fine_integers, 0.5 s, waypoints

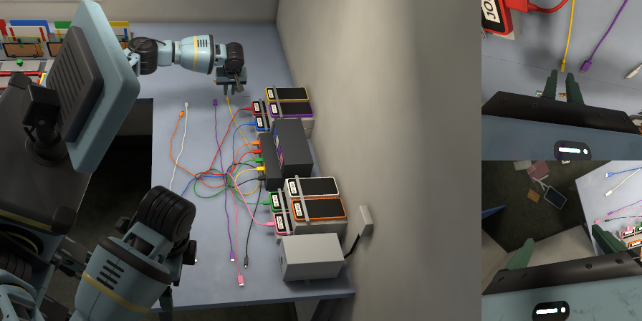R 420 -249 382, 0 0 -100, 0 100 0, 110. L 462 707 58, -5 25 -97, -98 -20 0, 18. Base. Camera 523 -656 1184, 0 67 -74, 100 7 7
41968,-24853,38194,-19,31388,34,11000,46170,70711,5751,-22908,18789,3011,1774,0,0,0

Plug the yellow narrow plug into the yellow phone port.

41970,-24852,38195,8,31413,-4,11000,45519,71811,4528,-23042,17149,-1038,0,-26,21,0
